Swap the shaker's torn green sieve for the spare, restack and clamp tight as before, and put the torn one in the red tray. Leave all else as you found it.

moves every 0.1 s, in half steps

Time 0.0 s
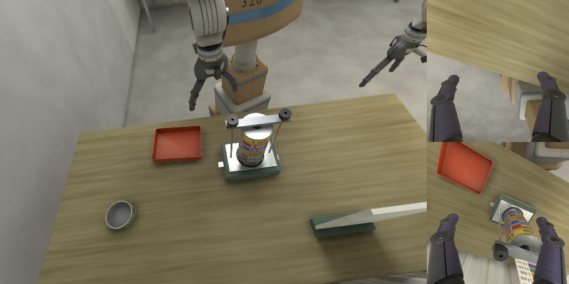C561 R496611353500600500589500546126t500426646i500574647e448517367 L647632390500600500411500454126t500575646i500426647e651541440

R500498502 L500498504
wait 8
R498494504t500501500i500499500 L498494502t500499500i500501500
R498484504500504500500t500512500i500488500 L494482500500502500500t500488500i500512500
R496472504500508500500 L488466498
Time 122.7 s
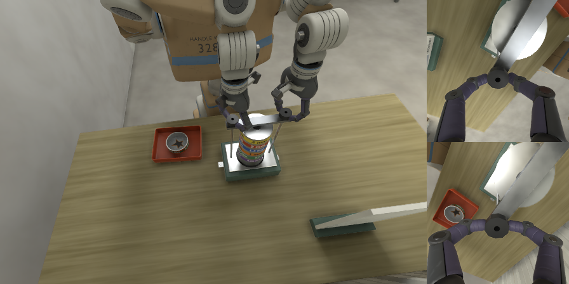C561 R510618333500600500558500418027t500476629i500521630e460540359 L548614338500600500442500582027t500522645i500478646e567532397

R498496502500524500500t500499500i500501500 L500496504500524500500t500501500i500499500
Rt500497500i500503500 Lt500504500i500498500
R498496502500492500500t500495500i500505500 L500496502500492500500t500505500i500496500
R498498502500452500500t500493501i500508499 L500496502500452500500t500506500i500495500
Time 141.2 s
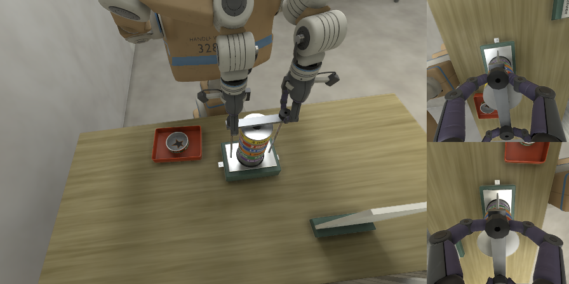C561 R509619334500600500507500600028t500477630i500521631e460540359 L548615338500600500492500400026t500522645i500479645e569535395

R502496500500608500500e508502502 L502498504500606500500e500506494
R502496500500608500500e506502502 L502498504500606500500
R500496500500606500500e506502500 L502498504500604500500e498502498
R500496500500608500500e506502500 L502498504500606500500e500506494
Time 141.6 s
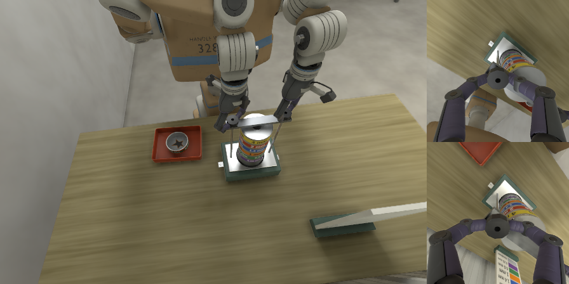C561 R510619334500600500576500565028t500477630i500521631e460540359 L548615338500600500423500436026t500522645i500479645e568534395

R500496500500610500500e506502502 L502498504500606500500e500506494
R500496500500610500500e506502502 L500498504500606500500e498504496
R500496500500608500500e506504498 L502498504500606500500e498502496
R500496500500608500500e506504498 L502498504500608500500e498502496
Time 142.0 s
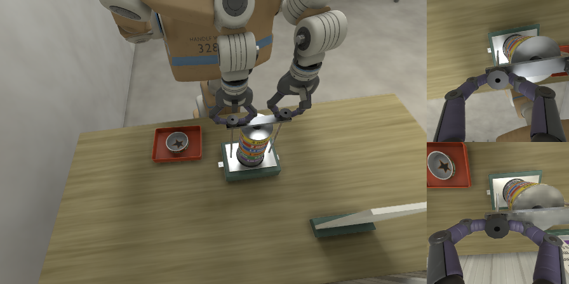C561 R510619334500600500599500489028t500476630i500521631e460540359 L548615338500600500401500512026t500522645i500479645e569535395

R498496502500608500500e504502500 L500498504500606500500
R498496502500596500500 L500498504500594500500
R498496502500570500500e504506498 L500498504500568500500
R498496502500548500500t500508497i500486493 L500498504500546500500
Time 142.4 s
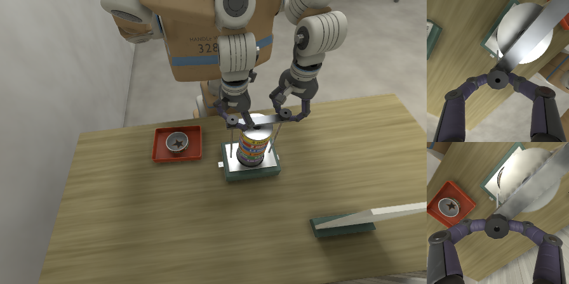C561 R510619333500600500571500430028t500476630i500521631e460541359 L548615338500600500429500570027t500522645i500479645e567533396

R498496502500540500500 L500498504500542500500
R498496502500530500500e504502500 L500498504500530500500
L500498504500514500500
hold
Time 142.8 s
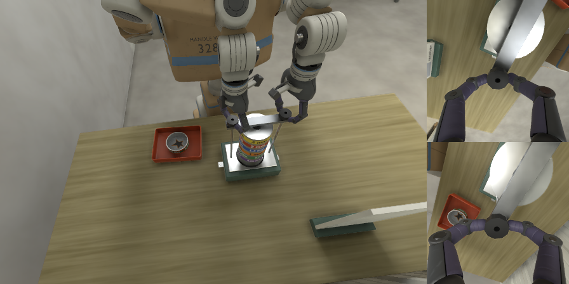C561 R510619333500600500554500416028t500476630i500521631e460541358 L548615338500600500446500584027t500522645i500478645e567532397

R498496504500500500500
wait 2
Rt500504498i500493497
R498494504t500499500i500499500
Rt500498500i500502500
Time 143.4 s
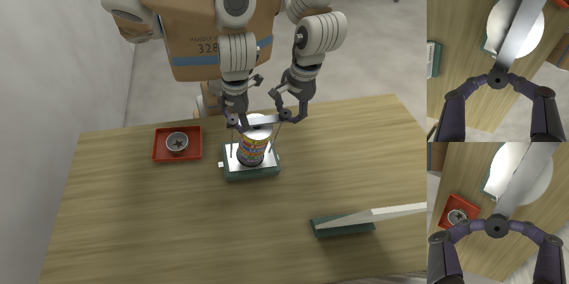C561 R510618333500600500554500416030t500475630i500522632e460541359 L548615338500600500446500584027t500522645i500478645e567532397

R498496502500492500500t500496500i500504500
R498496502500452500500t500493500i500508499
R500498504500408500500
R500500504500388500500t500498500i500505499
